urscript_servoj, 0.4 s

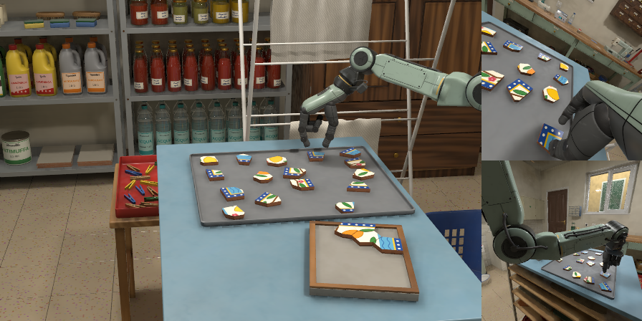R joints 10 5 95 22 -70 -29, 592 8 56, -3 9 -100, 94 33 0, 18, tips 19 30 149, 20 83 150, 8 53 90, -14 49 80. Torso joints 798. Base. Camera 52 1732 758, 38 -84 -39, -91 -41 1
servoj([0.1713, 0.0871, 1.6586, 0.3885, -1.2203, -0.5137])
rq_move(214)
set_thumb([0.019, 0.030, 0.149])
set_index([0.020, 0.083, 0.150])
set_middle([0.008, 0.053, 0.090])
set_ring([-0.014, 0.049, 0.080])
set_torso([0.798])
set_base([0.000, 0.000, 0.0000])

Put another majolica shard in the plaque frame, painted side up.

servoj([0.1668, 0.0763, 1.6074, 0.3906, -1.1474, -0.5312])
rq_move(213)
set_middle([0.008, 0.052, 0.090])
